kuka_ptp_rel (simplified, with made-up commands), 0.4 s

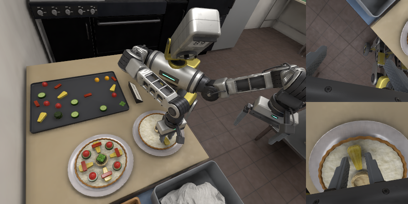R joints 119 -17 -100 62 -57 88 17, 385 158 42, 1 -1 -100, 86 -52 1, 30. L joints 11 132 14 89 134 -112 9, 292 413 235, 0 0 -100, 0 -100 0, 110. Torso joints 248. Base. Camera 772 235 675, -61 -27 -74, -54 83 14

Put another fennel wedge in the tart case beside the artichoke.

R: PTP_REL {A1 5.17, A2 11.79, A3 1.57, A4 14.88, A5 2.53, A6 -0.03, A7 8.11}
L: PTP_REL {A1 -0.06, A2 0.08, A3 0.06, A4 -0.06, A5 0.05, A6 -0.02, A7 0.00}
